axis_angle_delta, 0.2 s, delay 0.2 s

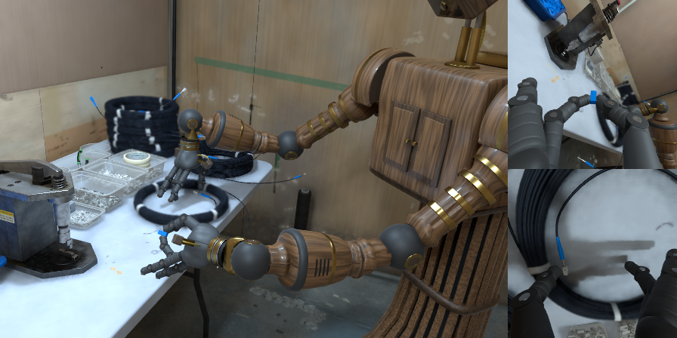R 562 -500 781, 0 0 -100, 87 49 0, 99, tips 0 -60 145, 23 103 129, 0 57 146, -23 103 129. L 742 -86 876, 46 -87 -17, -46 -40 79, 3, tips 0 13 144, 23 -86 142, 0 -8 146, -23 -86 142. Camera 964 752 1381, -42 -83 -36, -90 42 7

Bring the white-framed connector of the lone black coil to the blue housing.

right position: 0.4 0.2 -1.4; rotation: 0.55 0.33 0.77 0.1; gripper: 10.0; thumb: 0.0 0.0 0.0; index: 0.0 0.0 0.0; middle: 0.0 0.0 0.0; ring: 0.0 -0.1 0.1
left position: 0.0 0.0 0.0; gripper: 0.0; thumb: 0.0 -1.2 -0.6; index: 0.0 -0.1 0.0; middle: 0.0 2.1 -1.1; ring: 0.0 -0.1 0.0
